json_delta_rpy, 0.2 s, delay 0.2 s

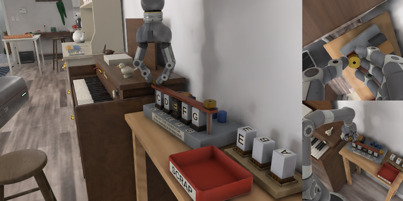R 559 179 937, 0 0 -100, 94 -33 0, 23, tips 0 -21 175, 30 15 176, 0 26 179, -30 17 176. Camera 436 -642 1130, 12 94 -32, 99 -14 -4

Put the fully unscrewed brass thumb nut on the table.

{"arm": {"position": {"x": 0.7, "y": -0.9, "z": 0.1}, "rotation": {"roll": 0.0, "pitch": -0.1, "yaw": 21.8}, "grip": 0.05}}
